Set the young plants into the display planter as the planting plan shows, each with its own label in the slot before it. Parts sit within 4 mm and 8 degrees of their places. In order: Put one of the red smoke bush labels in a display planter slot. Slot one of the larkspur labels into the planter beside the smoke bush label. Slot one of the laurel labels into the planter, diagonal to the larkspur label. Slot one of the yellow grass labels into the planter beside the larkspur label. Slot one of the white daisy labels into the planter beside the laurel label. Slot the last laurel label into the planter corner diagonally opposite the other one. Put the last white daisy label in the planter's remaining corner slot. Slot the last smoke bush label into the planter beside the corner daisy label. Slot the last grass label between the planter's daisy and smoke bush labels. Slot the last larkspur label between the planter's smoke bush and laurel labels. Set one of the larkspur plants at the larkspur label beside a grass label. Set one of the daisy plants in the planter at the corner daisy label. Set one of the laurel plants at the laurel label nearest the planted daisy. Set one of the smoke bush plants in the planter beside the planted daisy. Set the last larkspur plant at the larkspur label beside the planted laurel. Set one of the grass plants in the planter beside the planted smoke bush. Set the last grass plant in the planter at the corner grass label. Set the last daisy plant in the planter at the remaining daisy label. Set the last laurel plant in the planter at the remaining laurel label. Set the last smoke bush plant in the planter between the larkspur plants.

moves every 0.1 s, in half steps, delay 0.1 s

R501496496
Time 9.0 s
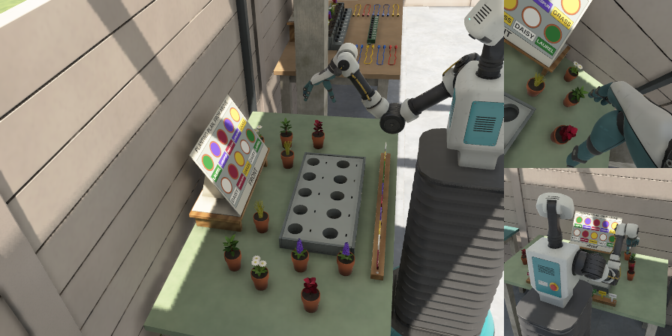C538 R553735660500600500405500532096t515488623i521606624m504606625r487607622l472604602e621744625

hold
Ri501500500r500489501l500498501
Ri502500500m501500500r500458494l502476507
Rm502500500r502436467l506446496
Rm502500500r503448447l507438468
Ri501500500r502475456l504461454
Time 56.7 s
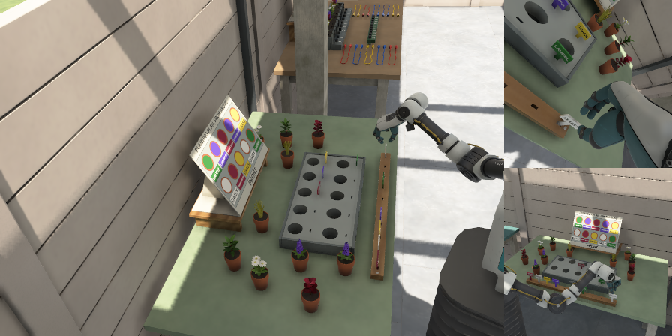C538 R618776632512597522404506527017t515531624i524563626m506563625r490540566l479539559e673752552

R501534496503500499500t500504500i500494500m500495500
R501526496
R501518496t500504500i500494500m500495500
R500508496t500504500i500493499m500495500
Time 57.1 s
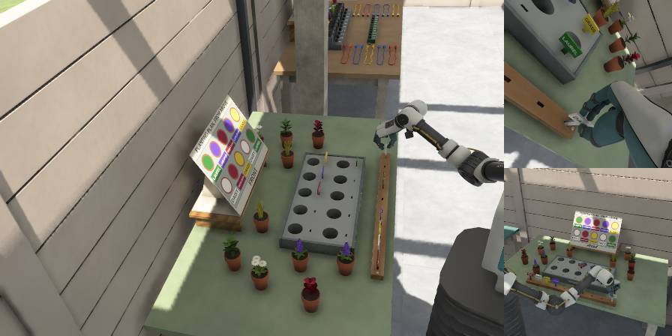C538 R618783632512597523404506527009t515534624i524558626m506559625r490540566l479539559e674755550

Rt500504500i500494500m500495500
Rt500504500i500494500m500495500
Rm500495500
Rt501507498i499496498m500497498r500500499
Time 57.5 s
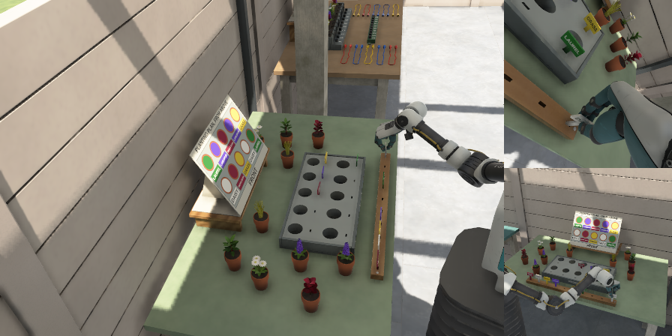C538 R618784632512597523404506527002t515537625i524553626m506554626r490540566l479539559e674755549

R501486498t502516494i498493496m500495496r500500497l500500497
R501466498t503522490i497491495m499492494
R497452492t502520491r500500497l501500497
R488454482t502520492i497488495m499490495r500500497l501501498
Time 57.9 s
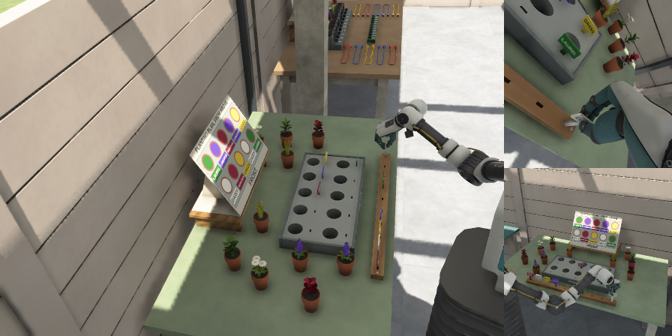C538 R617780632512596523404506527000t515539624i524553625m506554624r490540564l479539557e673755550

R471462465499500502500t502519493m500491496l501501498
R451468446r500500497l500500498
R434474428501500503500r500500497l500500498
R423478418
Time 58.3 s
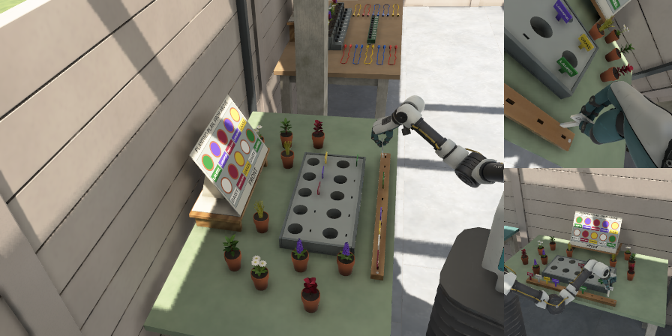C538 R610774624511597523404505527000t515539624i524552625m507554625r490540560l479540554e671756549

R418480414501500503500t503520492m499490495r500501497l500501498
R416478413501500503500
R418478414501500503500
R420480414501500503500r500501499l500501499
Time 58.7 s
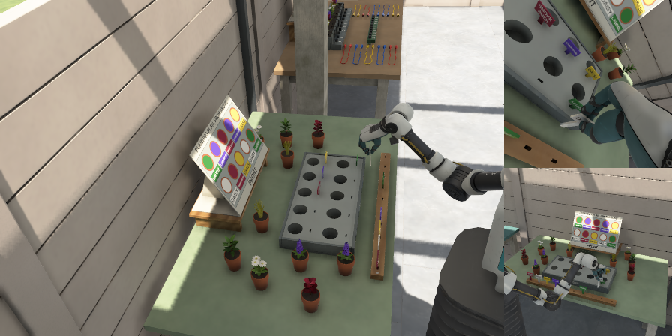C538 R594770607509597524404502527000t515539624i524552625m507554625r490541557l479541552e659763541

R427484419501500503500
R439490433
R455502450499500502500r499501499
R475514471
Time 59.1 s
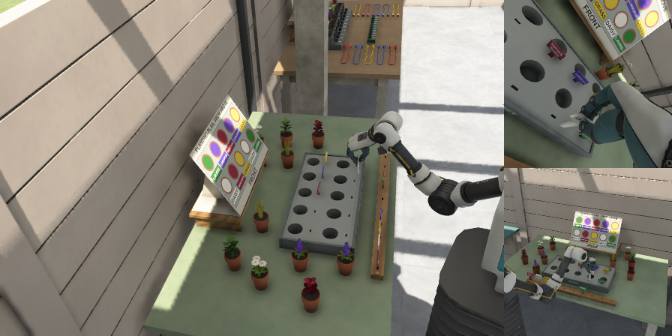C538 R579768592508597525404500527000t515539624i524552625m507554625r490542557l478542551e643766529

R490516487
R498508495
hold
hold
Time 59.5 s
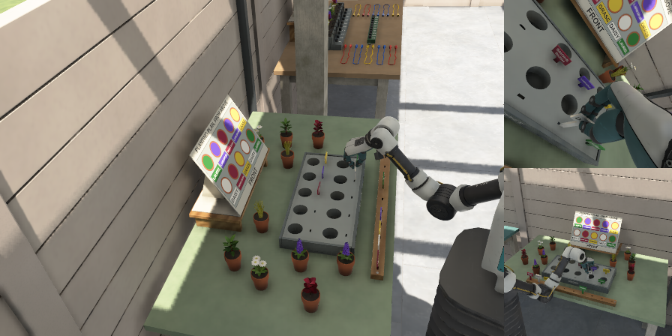C538 R577771590507597524404500527000t515539624i524552625m507554625r490542556l478542551e640768525

hold
R501498496502504505500
R503502497508514512500
R503506497510516513500
R501510496505510509500
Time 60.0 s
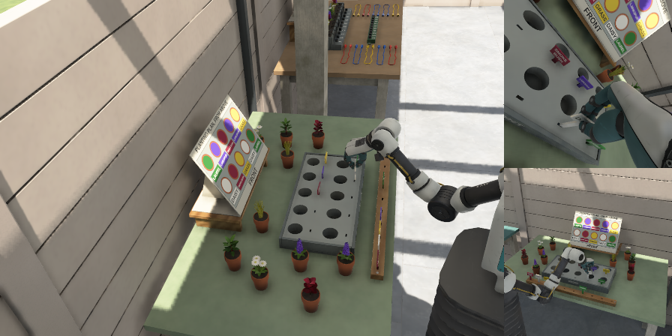C538 R577771590505596526405496531000t515539624i524552625m507554625r490542556l478542551e642770524

R499510497
R501510498
R501508498t504520492m498490495r500501499
R501508498
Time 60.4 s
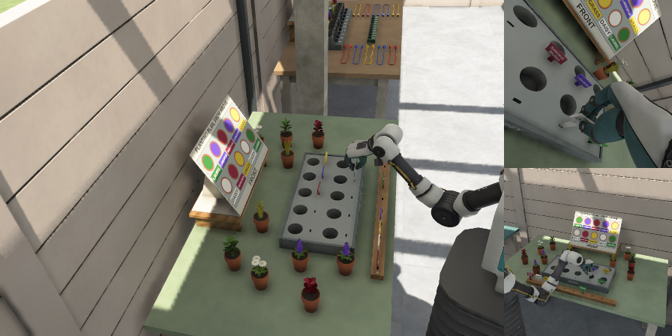C538 R577774590502596528407492535000t515539624i524552625m507554625r490542556l478542551e643772521

R500508496
R500508496
R500508496
R501508498
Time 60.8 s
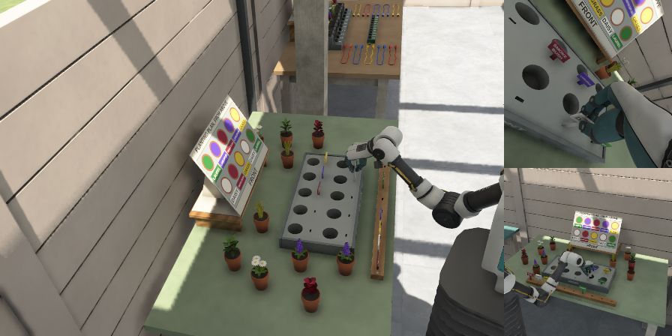C538 R577776590502596528407492535000t516539624i524552625m507553625r490543556l478542551e644773520

R501508498
R501508498
R501508498
R501508496
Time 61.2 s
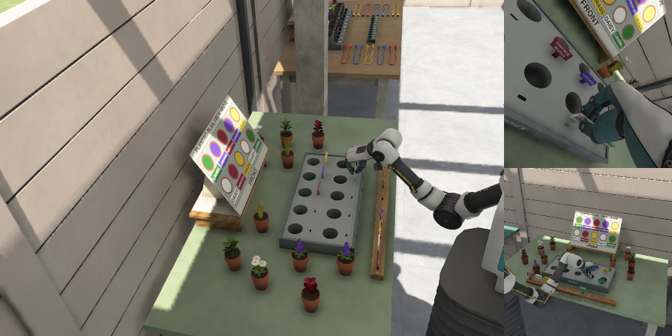C538 R577779590502596528407492535000t516539624i524552625m507553625r490543556l478542551e645774520

R500508496
R499508497
R501508498
R501508498
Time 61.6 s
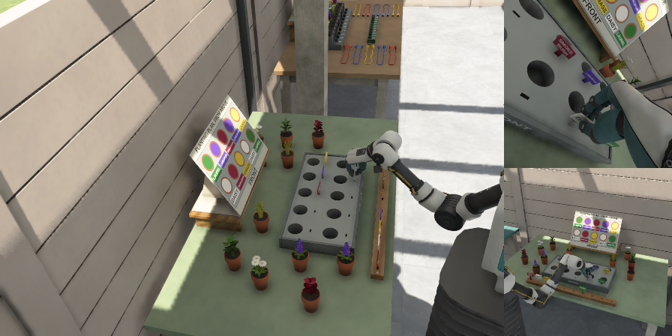C538 R577781590502596528407492535000t516539624i524552625m507553625r490543556l478542551e646775519

R501506496
hold
hold
R499496497
